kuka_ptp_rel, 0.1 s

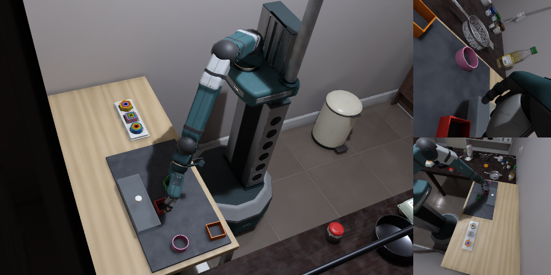R joints -38 60 83 -3 -28, 595 421 883, 26 -15 -95, 49 87 -1, 52, tips 15 1 125, 15 92 126, 7 44 74. Torso joints 721. Base. Camera 1026 1269 2287, -37 -57 -73, -89 43 12

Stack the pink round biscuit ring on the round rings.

PTP_REL {A1 -1.60, A2 3.04, A3 -6.64, A4 3.67, A5 -0.40}
GRIP(52.3)
